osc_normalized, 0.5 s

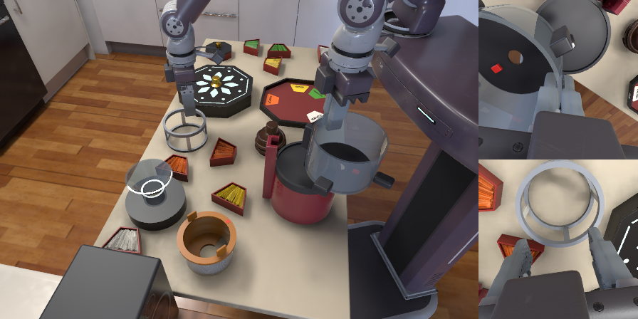R 554 -280 130, -1 1 -100, 0 -100 -1, 66. L 297 12 263, 0 -1 -100, 5 -100 1, 7. Base. Camera 571 462 678, -14 -67 -72, -98 21 0

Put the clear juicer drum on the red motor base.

[0.001, -0.003, -0.002, 0.000, 0.000, 0.000, -0.40, 0.126, -0.420, -0.055, 0.013, -0.069, 0.025, 1.00, 0.000, 0.000, 0.000]
